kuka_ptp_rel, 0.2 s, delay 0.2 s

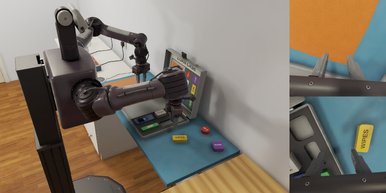R joints 111 30 -121 100 -67 14 -7, 489 -136 888, 0 0 -100, -26 -97 0, 56. L joints 111 51 -121 94 -75 12 57, 506 304 894, 0 0 -100, 96 27 0, 40. Torso joints 686. Base. Camera -62 -966 1700, 35 75 -55, 91 -42 0

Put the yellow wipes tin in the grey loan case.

R: PTP_REL {A1 -1.20, A2 2.71, A3 -1.07, A4 -0.42, A5 0.74, A6 -1.39, A7 0.04}
L: PTP_REL {A1 -0.04, A2 -0.01, A3 -0.02, A4 -0.11, A5 0.03, A6 0.03, A7 -0.09}
